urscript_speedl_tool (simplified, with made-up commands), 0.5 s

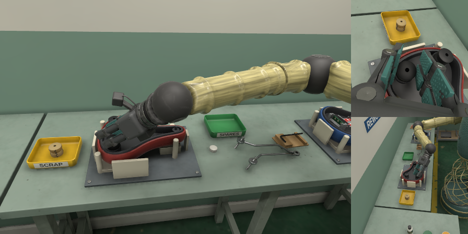R -153 403 502, -69 65 31, 42 1 91, 34. Camera 511, 3 56 83, 100 -5 0

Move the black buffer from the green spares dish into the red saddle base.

speedl(in_tool([-0.002, 0.001, 0.007, 0.00, -0.05, 0.00]), a=5)
rq_move(192)
